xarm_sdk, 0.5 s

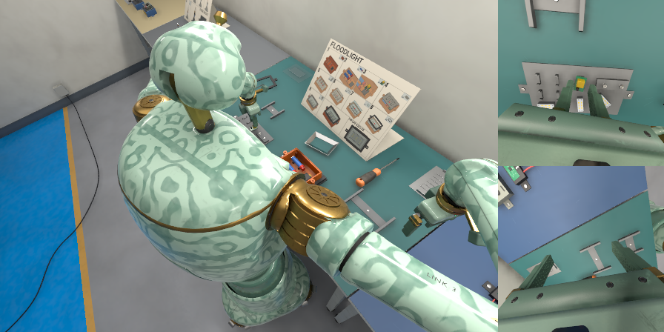R 310 -425 189, 0 1 -100, -85 53 0, 110. L 437 295 51, 0 0 -100, -45 -89 0, 28. Base. Camera -97 -331 855, 34 49 -81, 65 -74 -18
right.set_servo_cartesian([309.9, -425.1, 188.8, 179.8, 0.5, -122.0])
right.set_gripper_position(850)
left.set_servo_cartesian([437.2, 295.5, 50.5, 179.9, -0.2, -26.7])
left.set_gripper_position(217)
base.move(0.0, 0.0, 0.0)

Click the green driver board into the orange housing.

right.set_servo_cartesian([309.7, -425.2, 188.8, 179.8, 0.5, -122.0])
left.set_servo_cartesian([436.6, 296.3, 39.1, 180.1, -0.4, -26.9])
base.move(0.1, -0.2, 0.0)
